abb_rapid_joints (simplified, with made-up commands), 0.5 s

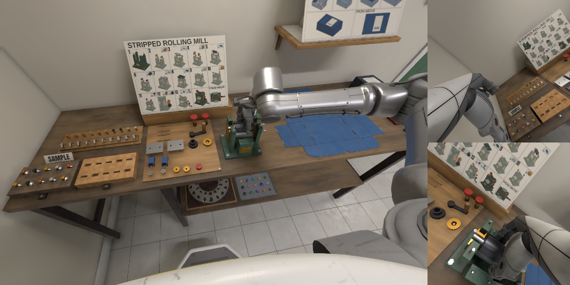R joints 64 65 -74 129 52 -76 82, 572 -206 122, -21 -1 -98, 98 0 -21, 52, tips 13 17 134, 26 86 136, 7 84 136, -11 44 68. L joints -2 89 48 122 95 -97 32, 435 517 445, 0 0 -100, -100 0 0, 104, tips 9 10 133, 25 -112 135, 6 -113 135, -11 -113 131. Torso joints 718. Base. Head -9 51. Camera 129 -11 603, 61 -10 -78, -16 -99 0
T_ROB_R: MoveAbsJ [63.6,65.3,-73.8,128.6,52.5,-76.4,81.6], v10, fine, tool0;
T_ROB_R: g_MoveTo 52.3;
T_ROB_R: Set_thumb [13.0,16.5,134.0];
T_ROB_R: Set_index [25.7,85.6,135.5];
T_ROB_R: Set_middle [6.7,84.5,135.6];
T_ROB_R: Set_ring [-10.7,43.6,67.8];
T_ROB_L: MoveAbsJ [-2.2,89.5,47.7,122.4,94.6,-97.2,31.9], v10, fine, tool0;
T_ROB_L: g_MoveTo 103.7;
T_ROB_L: Set_thumb [8.8,9.9,133.1];
T_ROB_L: Set_index [24.9,-112.5,134.8];
T_ROB_L: Set_middle [6.5,-112.5,135.3];
T_ROB_L: Set_ring [-11.4,-113.3,131.3];
Set_torso [718.3];
Set_base [0.0,0.0,0.0];
Set_head [-9.0,51.4];

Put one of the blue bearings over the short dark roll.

T_ROB_R: MoveAbsJ [70.6,68.2,-70.5,130.8,62.2,-79.6,80.4], v150, fine, tool0;
T_ROB_R: g_MoveTo 36.6;
T_ROB_R: Set_thumb [14.5,23.5,133.9];
T_ROB_R: Set_index [25.7,78.0,135.6];
T_ROB_R: Set_middle [6.7,76.8,135.3];
T_ROB_R: Set_ring [-10.7,43.6,71.8];
T_ROB_L: MoveAbsJ [-2.1,89.7,47.8,122.2,94.8,-97.3,31.9], v10, fine, tool0;
Set_torso [716.4];
Set_base [-0.2,-0.1,0.0];
